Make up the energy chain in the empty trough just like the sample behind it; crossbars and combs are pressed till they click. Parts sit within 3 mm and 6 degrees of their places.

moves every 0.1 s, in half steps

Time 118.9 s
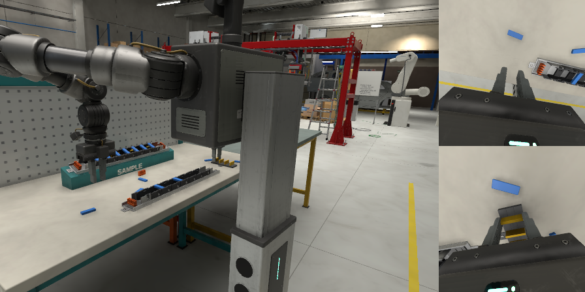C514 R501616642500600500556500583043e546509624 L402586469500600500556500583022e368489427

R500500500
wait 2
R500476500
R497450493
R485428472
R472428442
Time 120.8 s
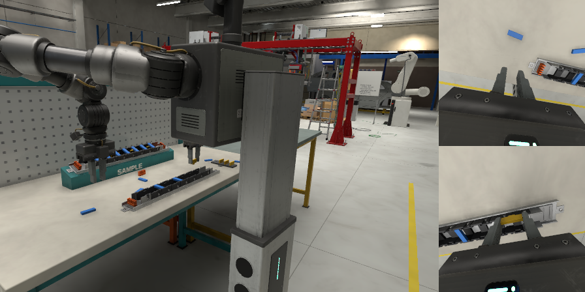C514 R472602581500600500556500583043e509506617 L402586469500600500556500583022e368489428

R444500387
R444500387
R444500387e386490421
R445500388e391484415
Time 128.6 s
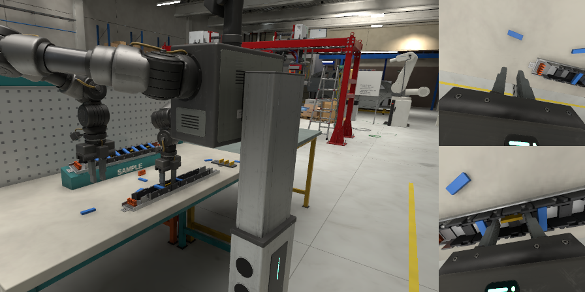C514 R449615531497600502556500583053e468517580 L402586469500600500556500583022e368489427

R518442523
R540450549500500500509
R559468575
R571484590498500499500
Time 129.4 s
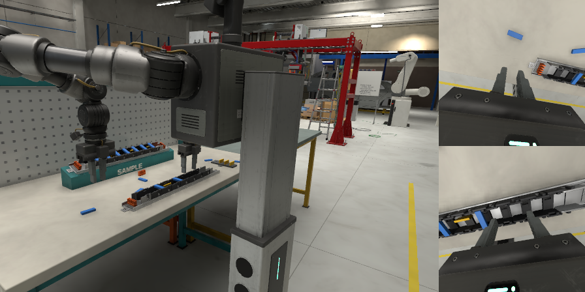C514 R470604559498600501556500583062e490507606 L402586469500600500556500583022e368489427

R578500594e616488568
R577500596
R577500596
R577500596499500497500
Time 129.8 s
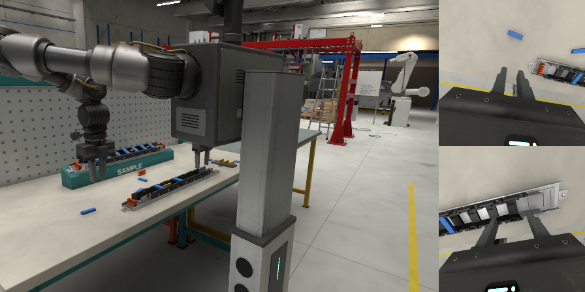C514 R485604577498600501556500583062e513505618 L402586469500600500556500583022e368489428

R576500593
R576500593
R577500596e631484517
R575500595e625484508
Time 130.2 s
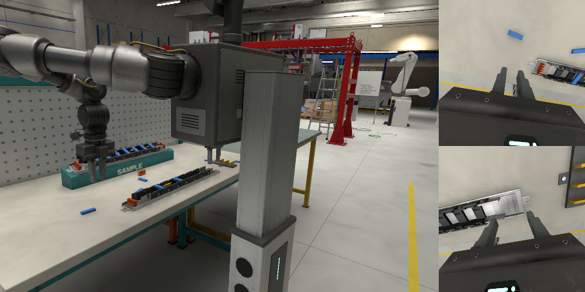C514 R499604595499600501556500583062e539503624 L402586469500600500556500583022e368489427

R573498594498500499500e616484500
R576500593e607488492
R575500592e598494486
R573504591e594510481
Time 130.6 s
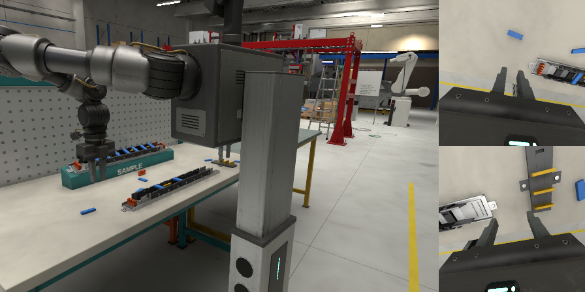C514 R513604613500600500556500583062e560501623 L402586469500600500556500583022e368489427

R567508582
R556514568
R538522548
R522524528
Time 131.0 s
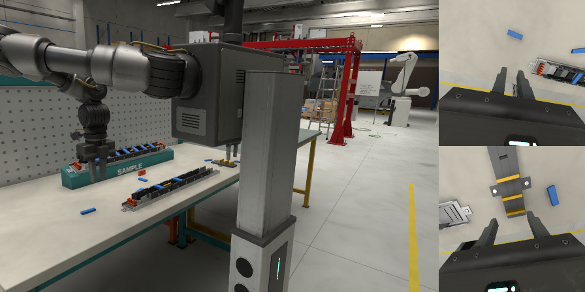C514 R522608625500600500556500583062e572503621 L402586469500600500556500583022e368489428

R510518514501500498500
hold
hold
hold
R501512498
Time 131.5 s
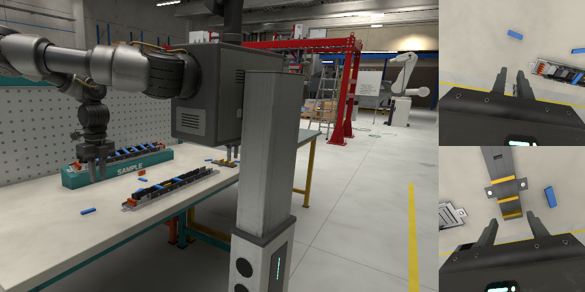C514 R523609627500600500556500583062e572504621 L402586469500600500556500583022e368489428

R501526498
R501532498
R498528499
R500520500
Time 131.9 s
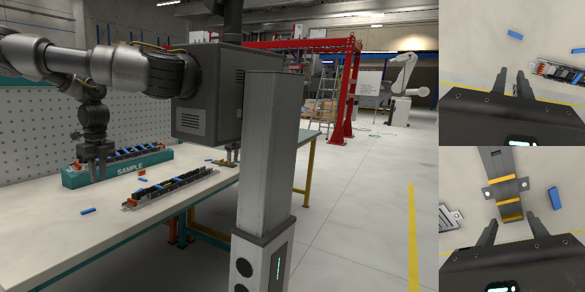C514 R523614627500600500556500583062e570506621 L402586469500600500556500583022e368489428

R500514500
hold
R500502500
hold
R500500500500500500472
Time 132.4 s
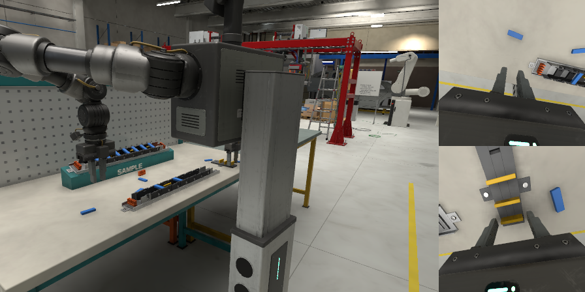C514 R523616627500600500556500583062e570507621 L402586469500600500556500583022e368489428

hold
R500500500
hold
hold
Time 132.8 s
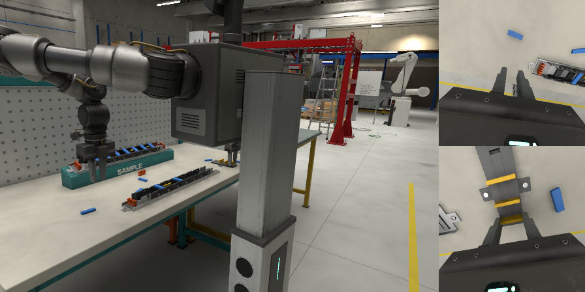C514 R523616627500600500556500583043e570507621 L402586469500600500556500583022e368489428

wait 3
R500476500
R496452495
R482432477
R463434453
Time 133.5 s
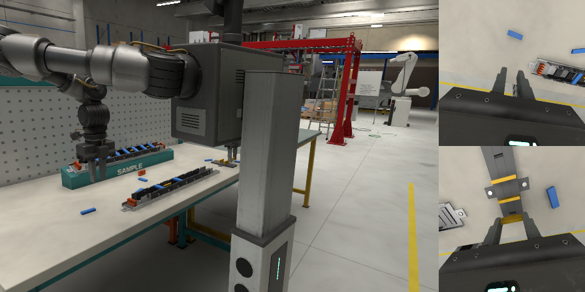C514 R522609625500600500556500583043e572504621 L402586469500600500556500583022e368489428

R441448432e456480513
R429470418e430488517
R423490412e410494519
R423498409
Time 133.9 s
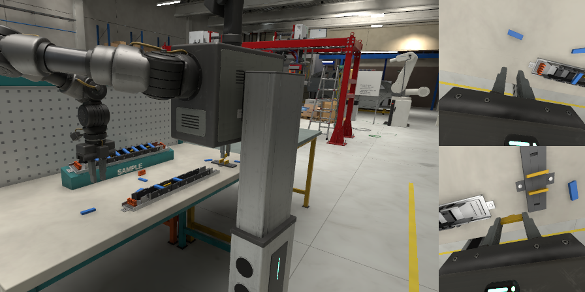C514 R510602611500600501556499583043e561502623 L402586469500600500556500583022e368489428

R422500406
R423500404
R422500406
R422500406e369512486
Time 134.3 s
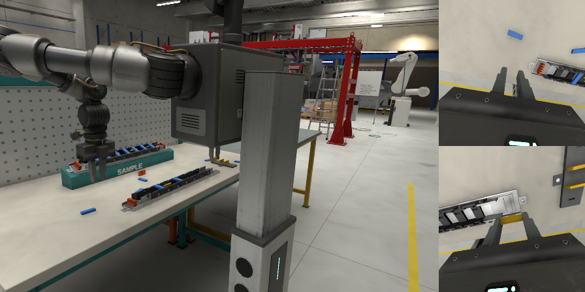C514 R496602593500600500556499583043e539504624 L402586469500600500556500583022e368489428

R421500408e368506481
R424500407
R424500407
R424500407
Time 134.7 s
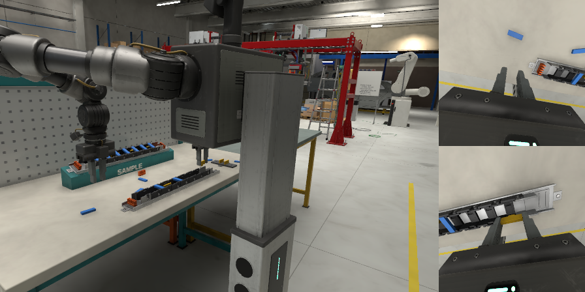C514 R483602577500600500556499583043e513506618 L402586469500600500556500583022e368489427

R423502409
R427506414
R438516426e412516445
R454526442
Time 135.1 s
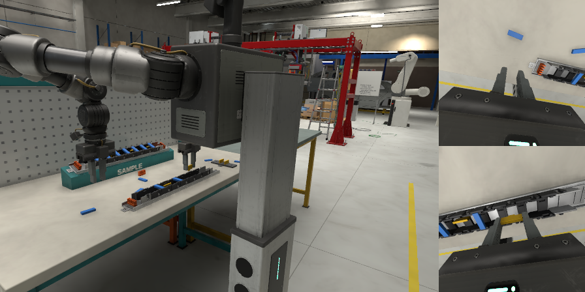C514 R468603558501600500556499583043e492509607 L402586469500600500556500583022e368489428

R474534470
R490534489
R500524500
hold
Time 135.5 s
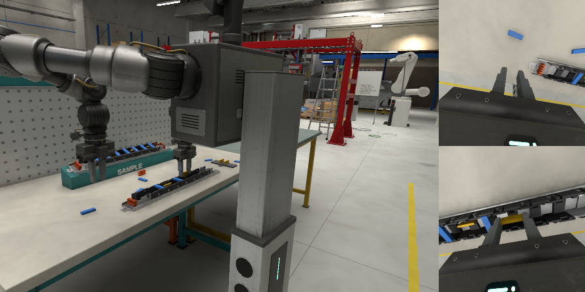C514 R464609554501600500556500583043e488514603 L402586469500600500556500583022e368489428

hold
hold
R501510498
R503518499
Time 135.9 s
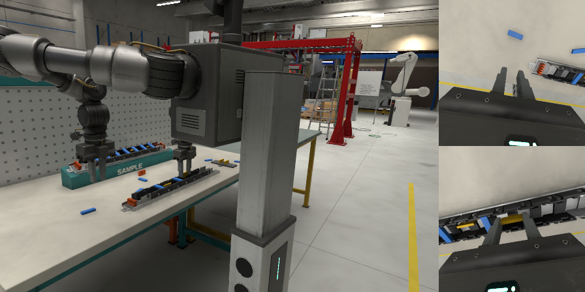C514 R464610554500600500556500583043e488514603 L402586468500600500556500583022e368489428

R503522499
R500518500
R500514500
R500512500
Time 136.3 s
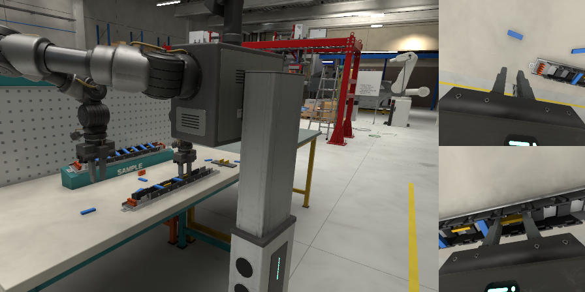C514 R464614554500600500556500583043e488517602 L402586469500600500556500583022e368489428

R500510500
R500510500
hold
hold
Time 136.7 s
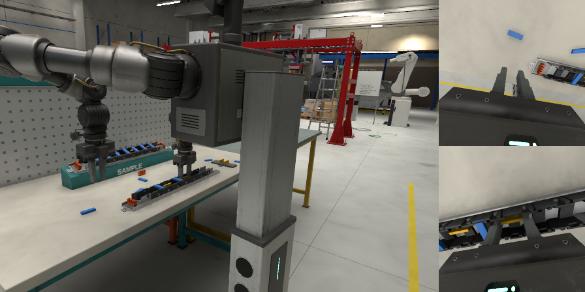C514 R464616554500600500556500583043e489519602 L402586469500600500556500583022e368489428

hold
R500500500500500500510
hold
hold
hold
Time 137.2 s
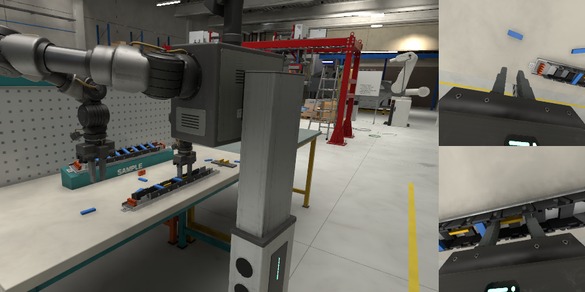C514 R464616554500600500556500583053e489519602 L402586469500600500556500583022e368489428

hold
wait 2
R500476500
R504452505
R520440529
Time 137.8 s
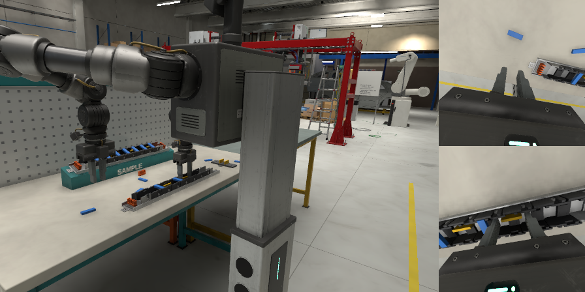C514 R464612554500600500556500583053e489516603 L402586469500600500556500583022e368489428

R542450557500500500509
R560468585e592460565
R569486600e610470565
R572498607
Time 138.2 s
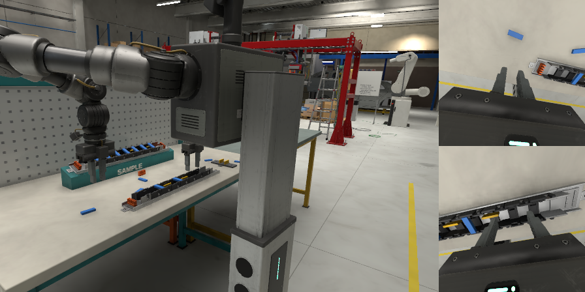C514 R474605568500600500556500583062e503508613 L402586469500600500556500583022e368489427

R573500605
R573500605
R573498605
R572498604e625484522
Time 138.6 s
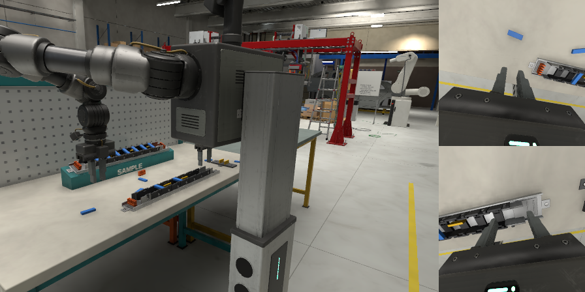C514 R487605589500600500556500583062e528506622 L402586469500600500556500583022e368489427

R572500604e619484514
R572500607e610484505
R572500607e604486500
R572500604e593490495
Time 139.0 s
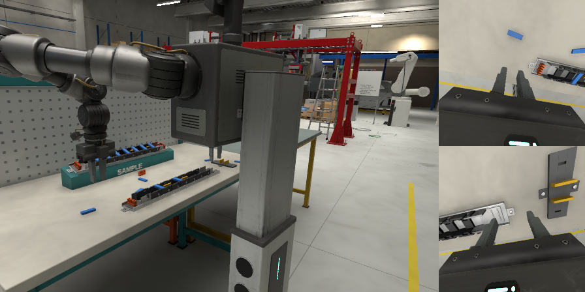C514 R500605609500600500556500583062e550503624 L402586469500600500556500583022e368489427

R571502601e581494492
R566508591e562496492
R554512579
R538520557
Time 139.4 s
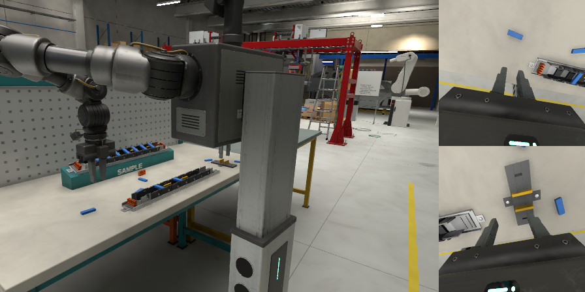C514 R513606627500600500556500583062e563502623 L402586469500600500556500583022e368489427

R523524535
R509518515
R504508505
hold
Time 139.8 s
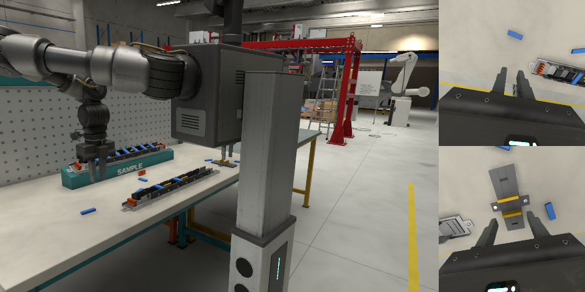C514 R516609632500600500556500583062e564504623 L402586469500600500556500583022e368489427

hold
hold
R500514500
R500526500
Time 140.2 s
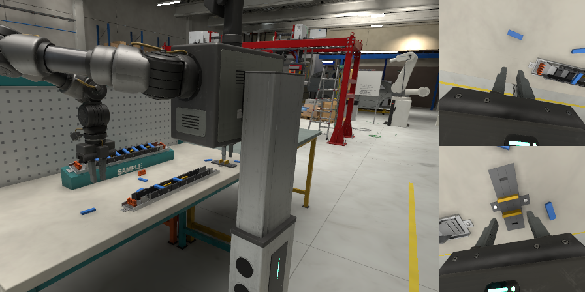C514 R516610632500600500556500583062e564504623 L402586469500600500556500583022e368489427

R500532500
R500528500
R500522500
R500514500
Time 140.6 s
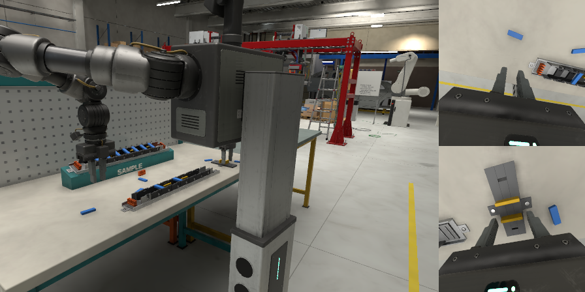C514 R516615632500600500556500583062e562507623 L402586469500600500556500583022e368489427

R500506500
hold
hold
R500500500500500500472
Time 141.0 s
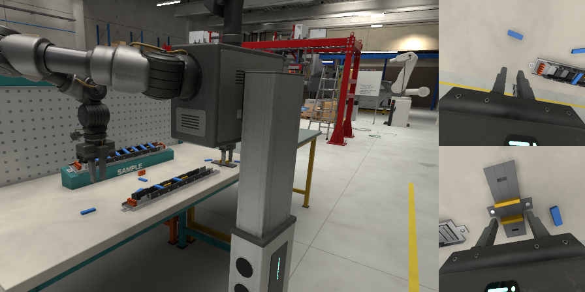C514 R516616632500600500556500583062e562507623 L402586469500600500556500583022e368489427

hold
hold
hold
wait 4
R501478498
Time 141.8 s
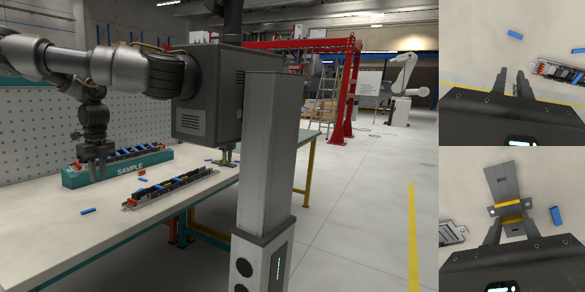C514 R516616632500600500556500583043e562507623 L402586469500600500556500583022e368489427

R498456496
R487436480
R470432457
R455446432
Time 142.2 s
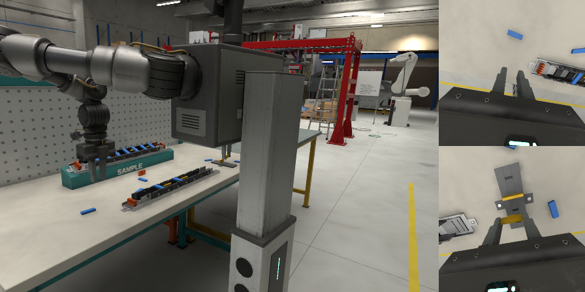C514 R514608629500600500556500583043e564503623 L402586469500600500556500583022e368489428

R443468417e454486509
R435488407e430494510
R435496405
R435500405
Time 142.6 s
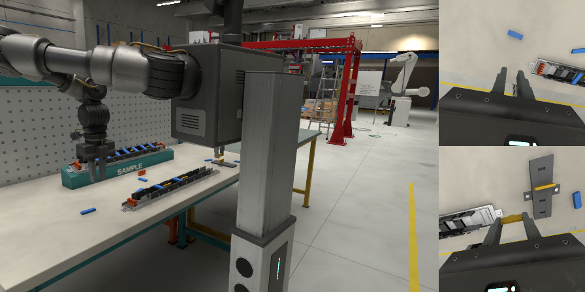C514 R502602612500600501556499583043e553501624 L402586469500600500556500583022e368489428

R436502403
R435500405
R435500405e389510489
R437502408e386506482
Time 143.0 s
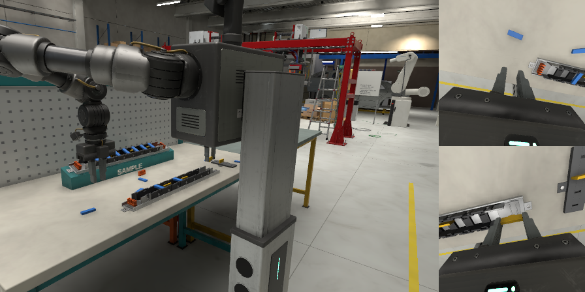C514 R490602593500600500556499583043e534504623 L402586469500600500556500583022e368489428

R439508412
R451518427
R464530444
R480534471
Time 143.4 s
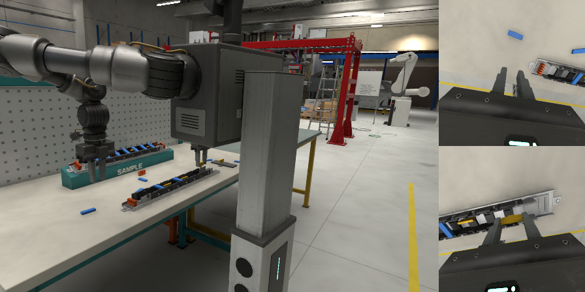C514 R481605579501600500556499583043e516507619 L402586468500600500556500583022e368489428

R493532489
R500522500
hold
hold
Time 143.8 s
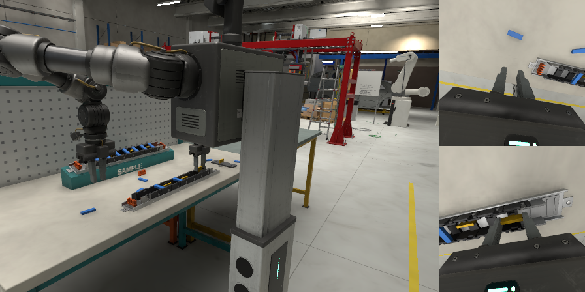C514 R480610577500600500556500583043e514511618 L402586469500600500556500583022e368489428

hold
R500508500
R502516501
R502520501
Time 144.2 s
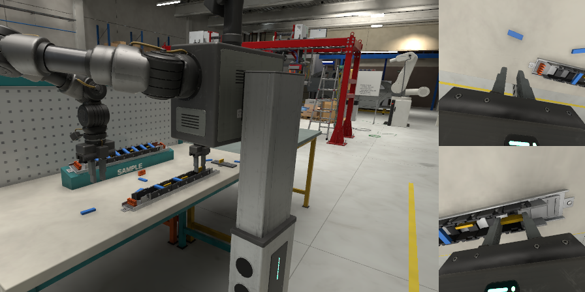C514 R480611577500600500556500583043e514512618 L402586469500600500556500583022e368489428

R500518500
R500514500
R501512498
R500510500
